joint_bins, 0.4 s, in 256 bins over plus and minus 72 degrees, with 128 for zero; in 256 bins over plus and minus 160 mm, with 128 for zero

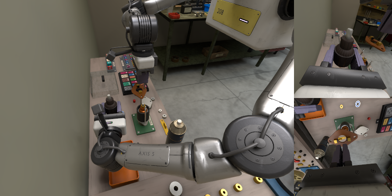R joints 68 10 -81 100 69 -98 87, 436 54 281, 1 1 -100, 0 -100 -1, 5. L joints 52 30 -76 59 -17 69 -114, 561 104 212, -12 -99 0, -99 12 0, 43. Torso joints 523. Base. Camera 542 468 591, -21 -69 -69, -96 27 3

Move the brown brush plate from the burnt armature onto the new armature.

119 131 122 129 119 135 128 0 128 128 128 128 128 128 128 91 128 128 128 128
